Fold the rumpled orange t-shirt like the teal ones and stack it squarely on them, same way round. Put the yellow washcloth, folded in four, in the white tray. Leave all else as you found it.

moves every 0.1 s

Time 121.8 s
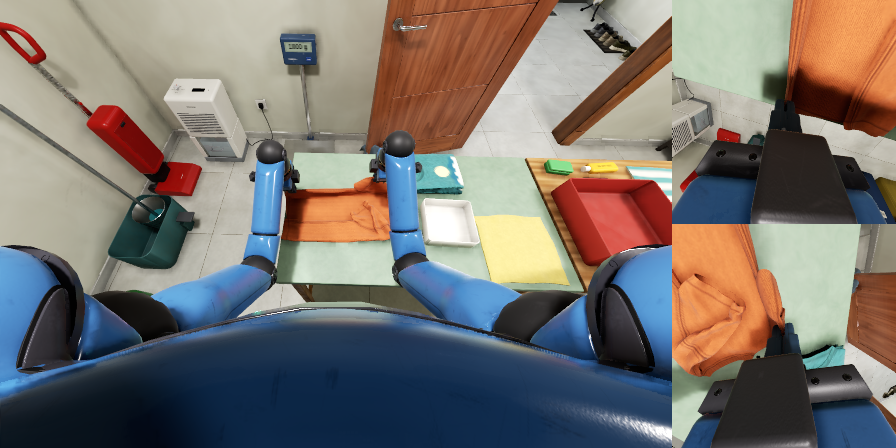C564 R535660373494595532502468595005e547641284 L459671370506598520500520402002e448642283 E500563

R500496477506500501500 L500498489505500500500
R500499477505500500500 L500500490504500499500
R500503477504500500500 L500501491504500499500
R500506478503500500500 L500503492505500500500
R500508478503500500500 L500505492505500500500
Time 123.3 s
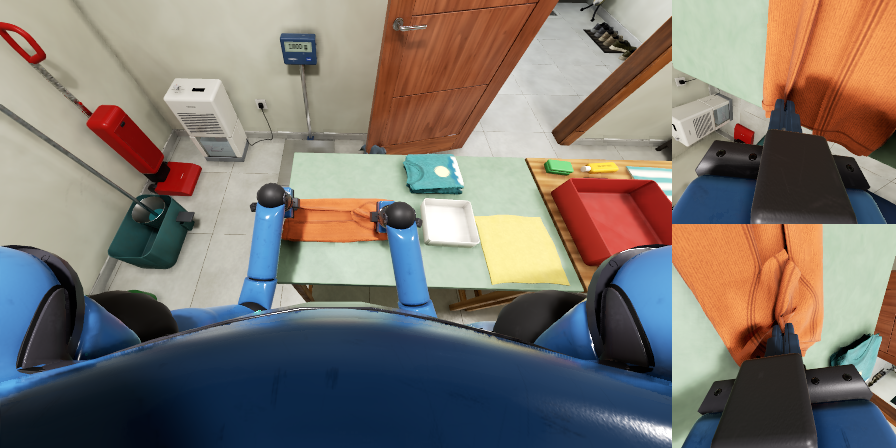C564 R535676343495588547502453588005e552650242 L459680357505591542500542409002e446650257 E500563

R500506497 L500503499
hold
hold
hold
R500500497 L500500498
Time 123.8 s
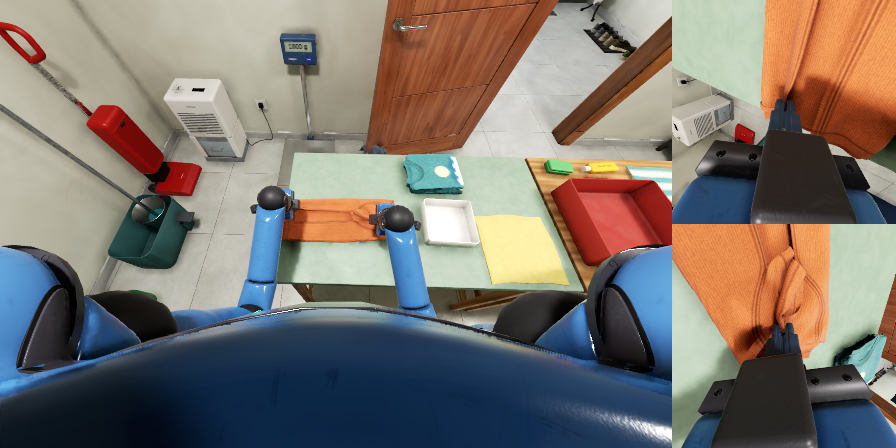C564 R535678342496588547502453588005e553650240 L459680356505590543500543410002e445650255 E500563

R500500495 L500500496
R500501493 L500500495
R500501492500500500505 L499500495499500500510
R500500493498500500500 L499500495497500500508
R500499495496500500515 L500499496496500500518
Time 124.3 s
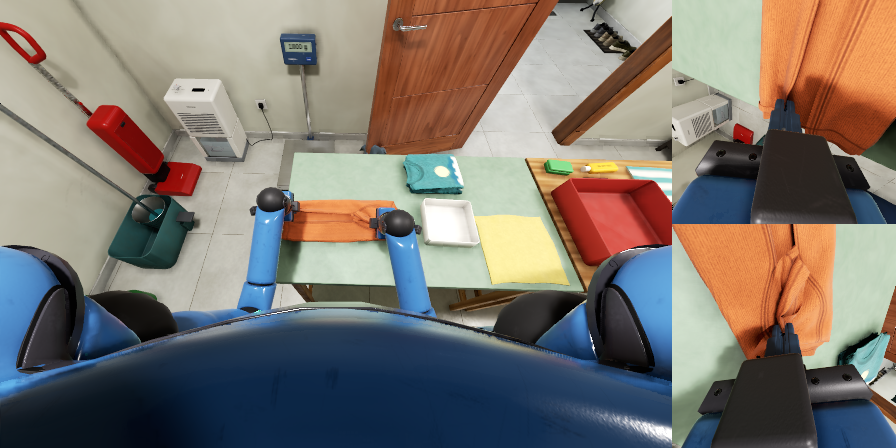C564 R535678339496589546502454589010e553650238 L459680354505591541500541409007e445650255 E500563

R500498497495499500500 L500498496495500500500
R500497497495499500510 L500498496495500500520
R500497496495500500500 L500497496495500500500
R500497495496500500500 L501497495495500500504
R500497493498500501500 L501497493
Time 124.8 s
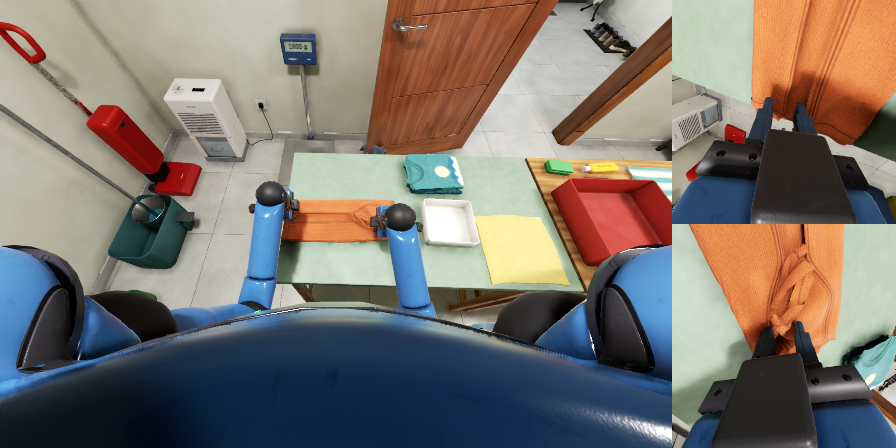C564 R535677337495592538502462592030e552650241 L459679352505595532500532405031e446649258 E500563

R500497491499500501503 L500496491499500499500
R500497489500500501500 L499496488
R500497488500500502500 L499497487500500498500
R500497489 L500496489500500498503
R501496493500499502500 L499495493500501498500
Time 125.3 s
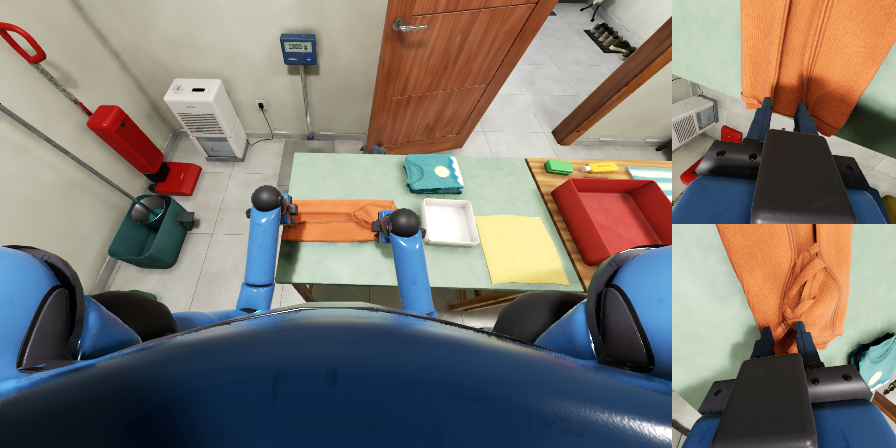C564 R535675331493592538503462593033e553650236 L459677346507595532501532405034e445650253 E500563

R504494497501499505500 L498493497501501497500
R508491499503499507503 L496490501503500496500
R514488500504498509500 L493487503504501495500
R519486500504498510500 L490485504505501494500
R523484500503499509500 L488483505505500494500
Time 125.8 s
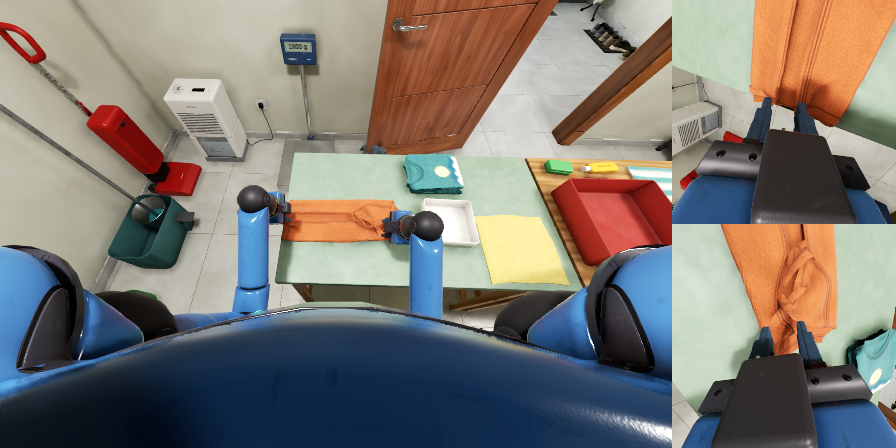C564 R541670330479588542506458591036e551650232 L455671346516592537502537407034e444650252 E500563

R525483501503499509500 L487483505504501495503
R524484502503498508500 L487484505504501495500
R522486501503498506500 L489486504504500496500
R517490500502499505500 L492489503503500497500
R511494500501500503500 L495492502
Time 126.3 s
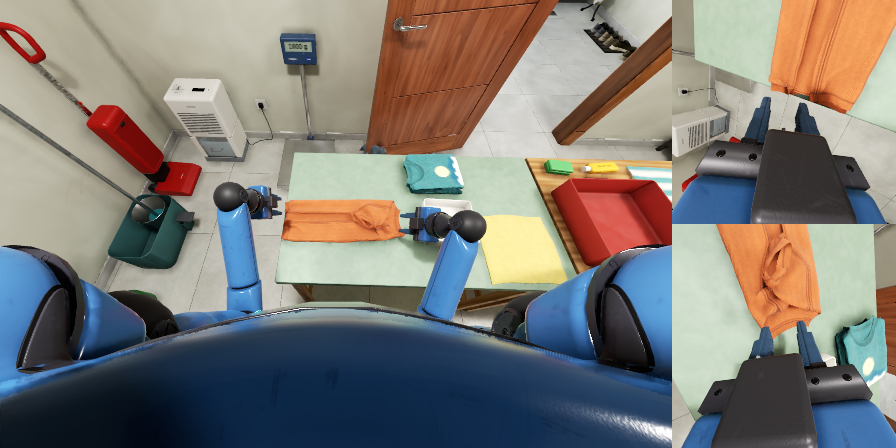C564 R553662331465582546509454588036e549650237 L449663349524587543505543410037e443650253 E500563

R505497500
R501499500500500500500 L499500500500500500500
hold
hold
R500499500 L500499499
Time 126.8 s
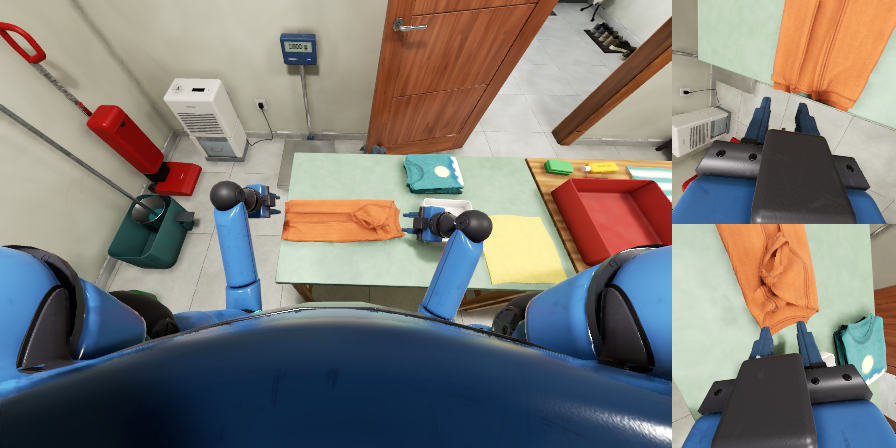C564 R554661331465581546510454588036e549650238 L448662349525587543505544410037e443650254 E500563

R500494500e500495500 L500494499e500495500
R500487500e500486500 L500487500e500486500
R500480500e500480500 L500480501e500480500
R500476499e500479501 L500476500e500479501
R500475499e501480502 L500475499e500479502
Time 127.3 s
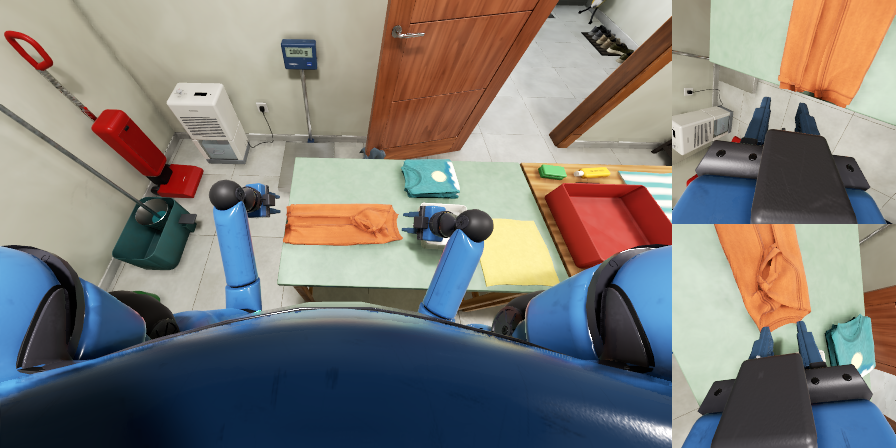C564 R554660331465581546510454588036e549650238 L448661349524587543505544410037e443650254 E500563

R500478500e500480501 L500478500e500480501
R500485500e499480498 L500485500e500480498
R500494500e499487497 L500494500e500488497
L500499500
hold
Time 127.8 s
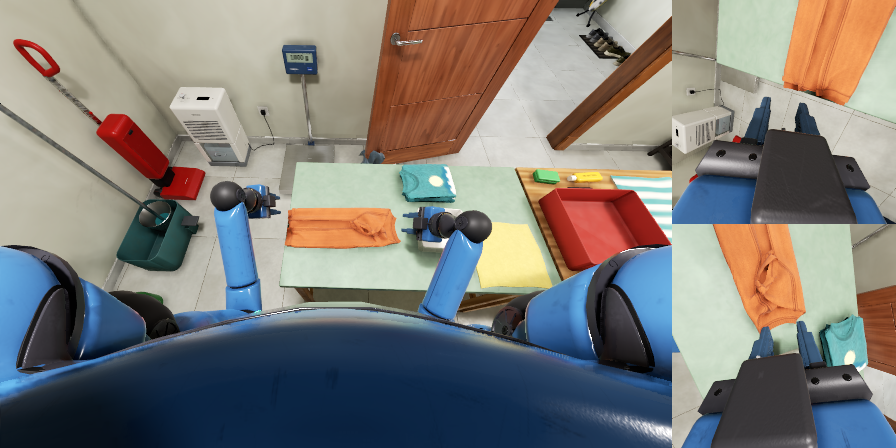C564 R554661331465581546510454588036e549650238 L448663349525587543505544410037e443650254 E500563

hold
hold
hold
B500493500
B500480500
B500467500
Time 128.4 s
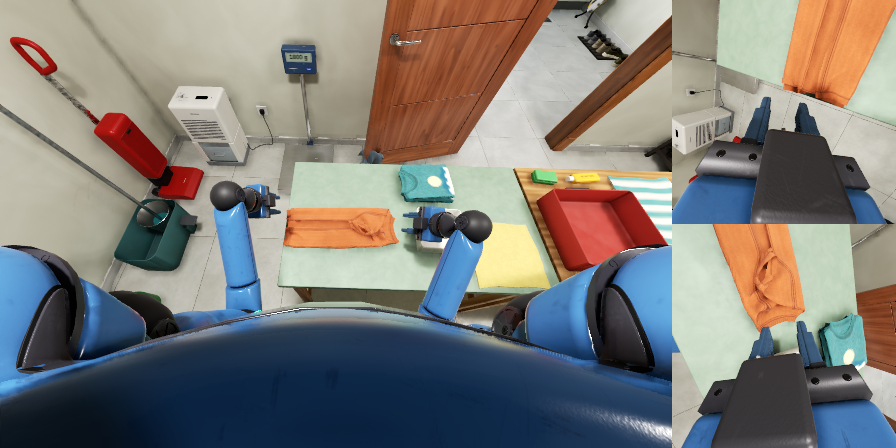C564 R556661331465582546509454588036e552650238 L450663349525587543505544410037e445650254 E500563

B500458500
B500454500
B500456500
R499499500 B500464500
B500475500
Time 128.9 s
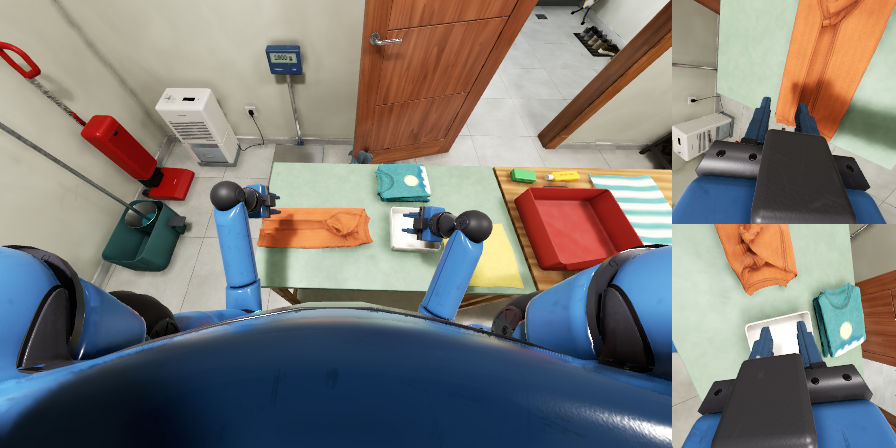C564 R554661331464581546510454588036e547650238 L447662349524587543505544410037e440650254 E500563

B500488500
hold
hold
hold
hold
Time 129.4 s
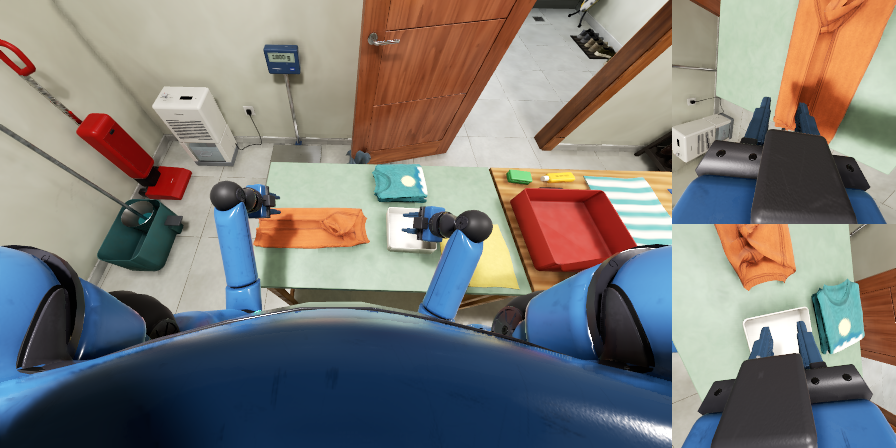C564 R555661331465581546510454588036e550650238 L449663349525587543505544410037e444650254 E500563

hold
R501500500500501500503 L503500500500501501500
R498500500499502500500 L504501501500502501500
R496501499499503501500 L507501502500503501500
R495502499499505502503 L511502503499505501503
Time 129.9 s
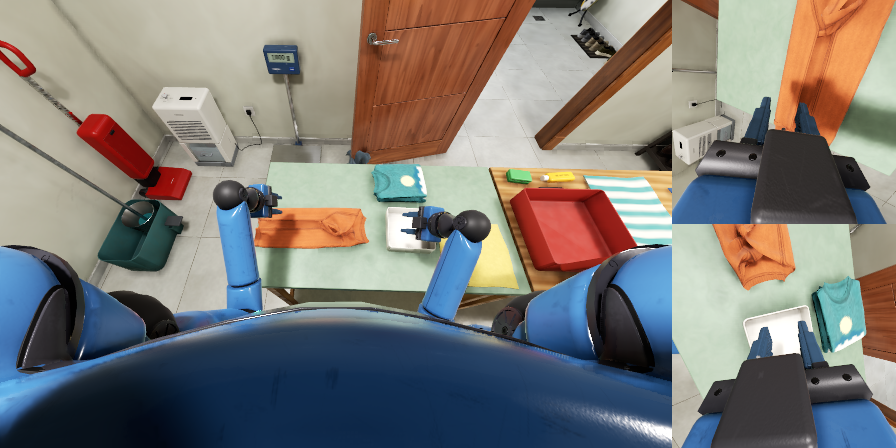C564 R554661331465582546512455588039e549650237 L450663349524587543502544410037e443650254 E500563

R495503499498507502500 L516502503499507502500
R495503499497508502500 L519503504500508503500
R494503499497509502500 L522504505499510504500
R492504499497511503500 L524504505499511504500
R491505499497512503500 L526505506499512504500
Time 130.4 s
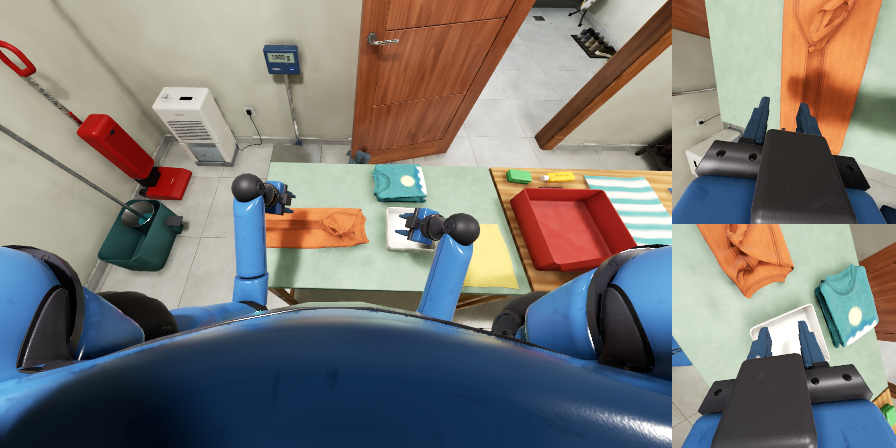C564 R550663330470583548529461587040e548650233 L461665352526589537484541410040e444649259 E500563

R490505499497513503503 L528505506499513505500
R490506498496514504500 L530506506499514505500
R490507498495515504500 L531506506499515505500
R490507498496515504500 L532506507498516506500
R489507498496516504500 L533507507498516506503
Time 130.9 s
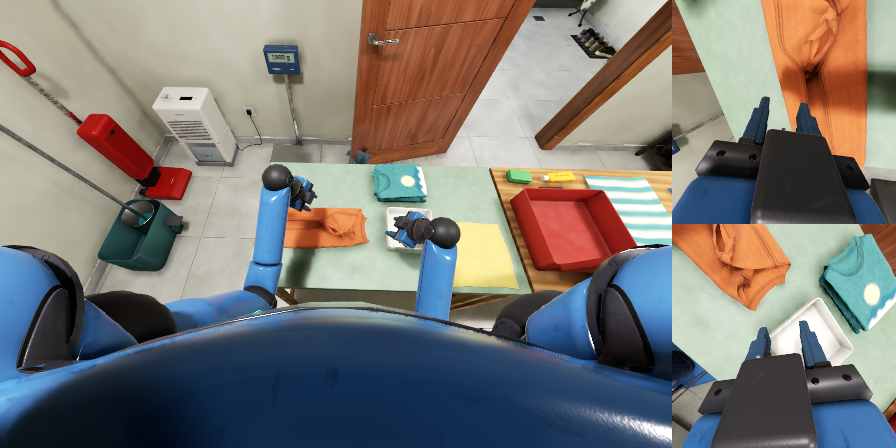C564 R545667329477584549555470578043e550649228 L478669355525593527455536418040e449647268 E500563

R489507498495516505500 L533507506499516506500
R488508498495516505500 L532507506499517506500
R489508498495517505500 L532507507499517506500
R489508498495517505503 L531508507498517506500
R489508498495517504500 L530508506498517506500
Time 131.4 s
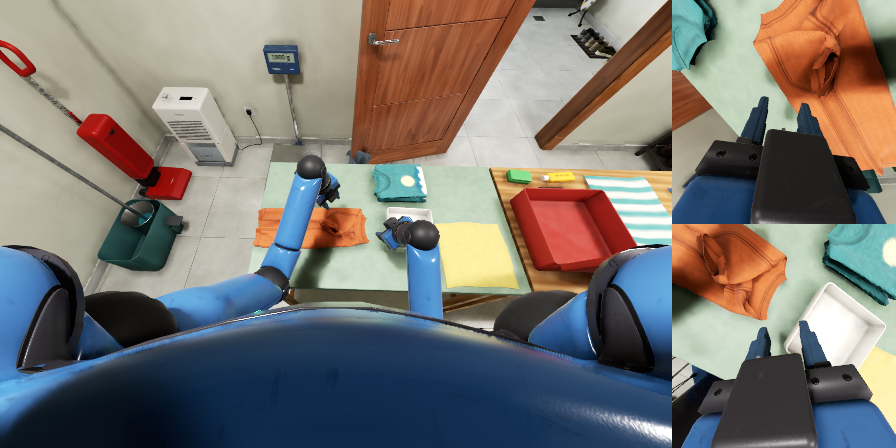C564 R539672328485587546579482558043e553649227 L496673359520596517428526436043e457643279 E500563

R489509498495517504500 L529508505499517506500
R490509498495517505500 L527508505499517506500
R491508498495517505500 L525507504499517506500
R491508498495516504500 L523507503499516506500
R491509498495515504500 L520508503499515506503
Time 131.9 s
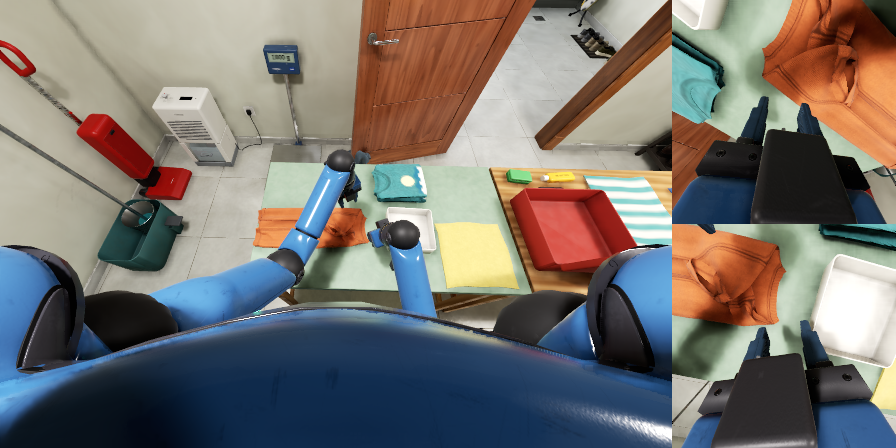C564 R533676327492590542594493533046e555649229 L510677361513599509410516460043e467636287 E500563

R493509499495514504500 L517508502499515505500
R494509499496513504500 L514508501499514505500
R494510500497510502500 L512509501498510504500
R494511501497507501500 L511509500498508503500
R494513502497506500500 L510511500499507503500
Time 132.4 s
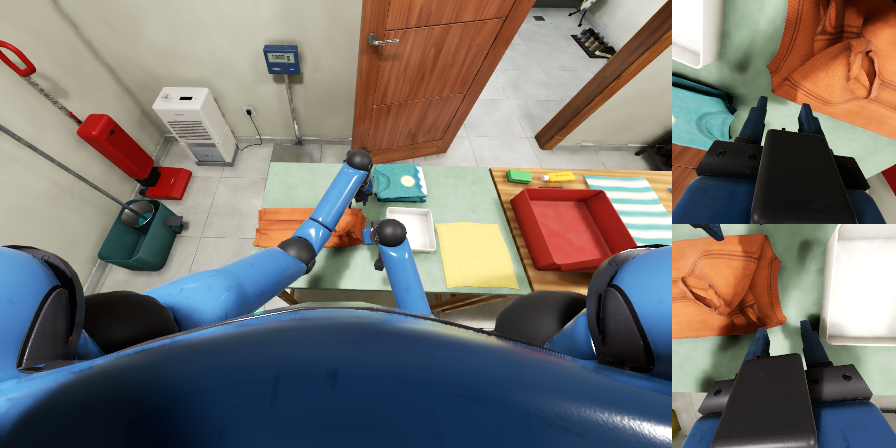C564 R529682327496593536600500509046e555650233 L519683362505600503401505485046e474631292 E500563

R495514503497505500500 L509513500499507503500
R496514503497505500500 L508512500498506502500
R496513503497505500500 L507511500498506502500
R497509503498503500500 L506508500499505502500
R498506502499502500500 L503505499
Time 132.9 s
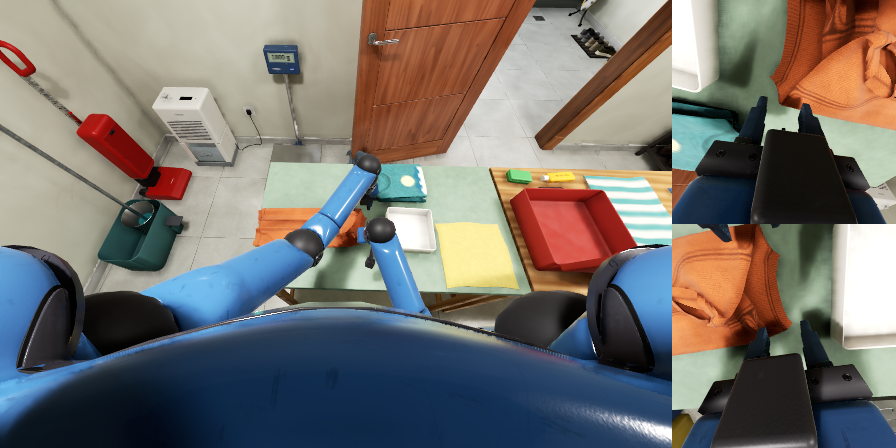C564 R527690329500595531600500500046e554650237 L523690362500600500400500496046e479626296 E500563

L502502500500501500500
hold
hold
hold
hold
R500503500 L499502500
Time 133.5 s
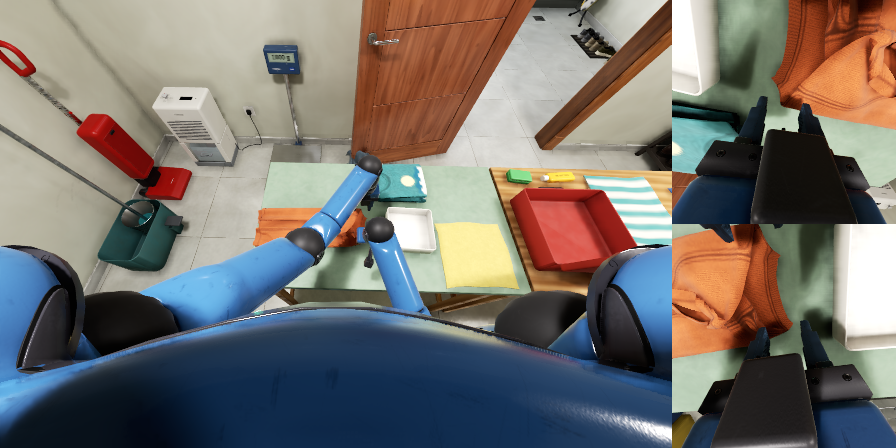C564 R527690329500595531600500499046e554650238 L524690362500600500400500497046e479626296 E500563

R500506501499500500500 L499505499
R499508501498500500500 L499509499
R499510502498500500500 L499512500
R499512502498500500500 L499513500
R499512502498500500500 L499512500
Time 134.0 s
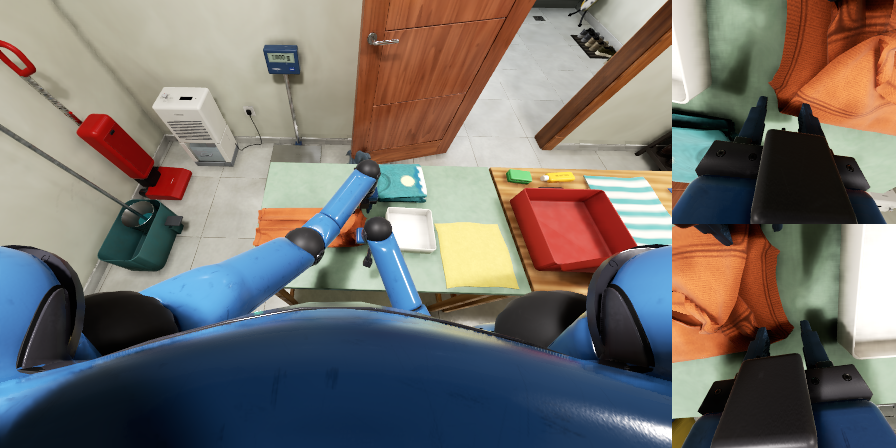C564 R527695330500596528600500499046e553650239 L523696362500600500400500497046e479626296 E500563

R499509501498500500500 L499509500
R499506501 L499506500
L499503500
R500501500
L500501500
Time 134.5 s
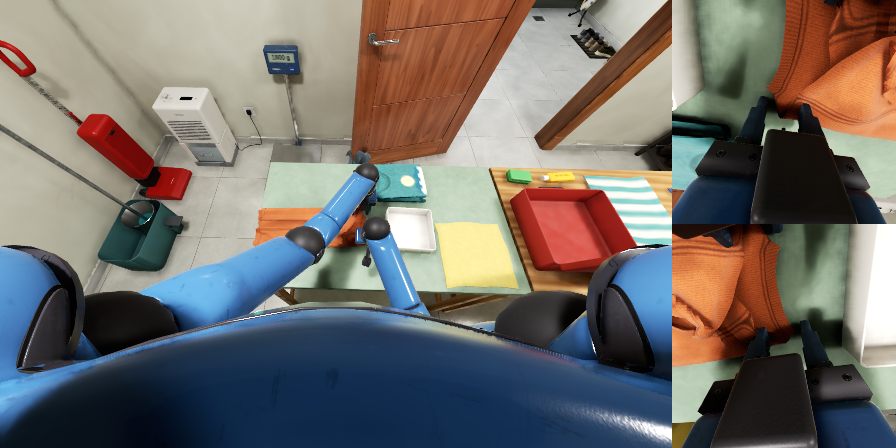C564 R526698331500596526600500499046e553650241 L523699362500600500400500497046e479625297 E500563

hold
hold
R500501500500500500493 L499501500500500500491
R499501500500500500486 L499501500500500500484
R498501500 L498501500
R497501500500500499486 L497501500500500500476
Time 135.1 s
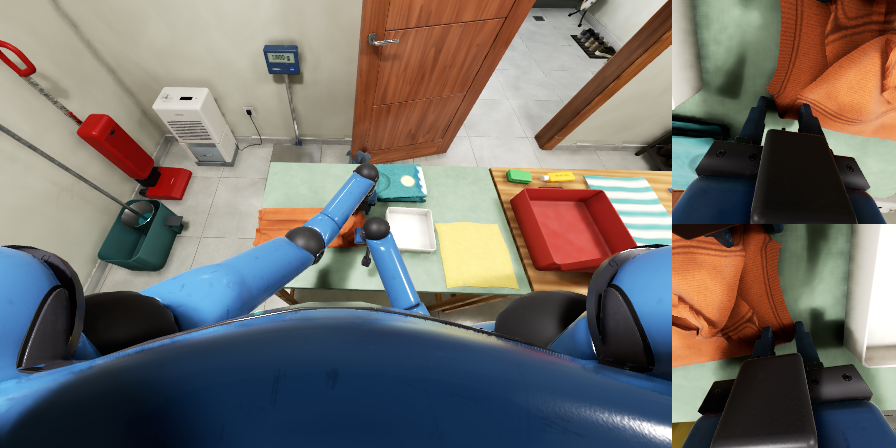C564 R526698331499596526600501499025e553650241 L522699362500600500400500497042e479625297 E500563

R497501500 L496501500
R497501500499500500490 L496500500500500500480
R496501500499500500490 L496501500
R496502500500500500493 L497501500500500500492
R496502500500500500493 L496501500
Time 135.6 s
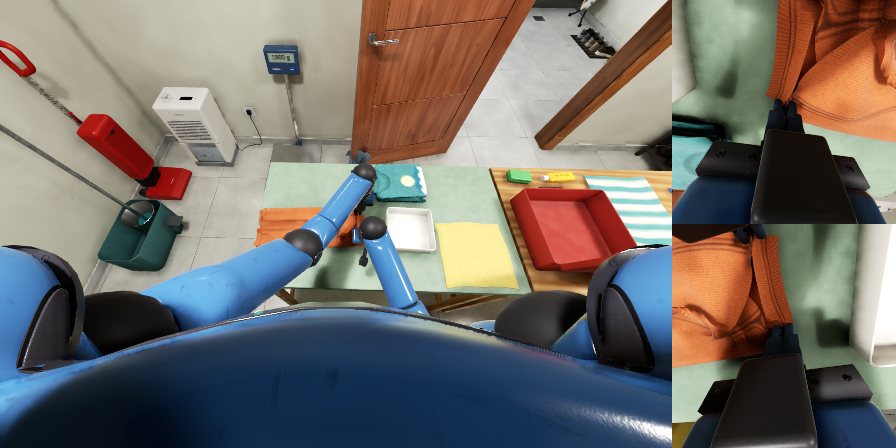C564 R524698331500597526600500499005e553650242 L520699362499600500400499497007e478627296 E500563

R497502500 L496501501
R497502500 L497501501
L498501500
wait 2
R499502499
hold
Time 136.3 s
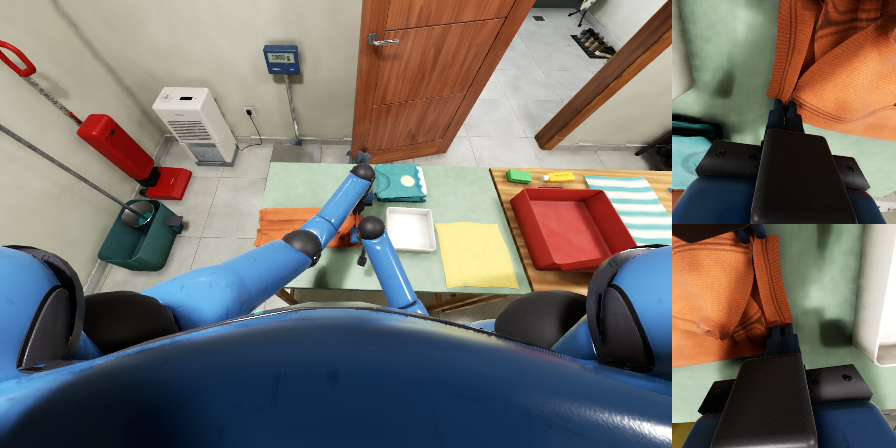C564 R522698331500597526600500499005e552650242 L520699362500600500400500497007e477627296 E500563

hold
hold
R499498499501500500500 L498498500500500499500
R498494499502499501500 L497494500500500497500
R496489500503499502495 L496488501501499495500
R494484500503500502500 L495483500502498493500
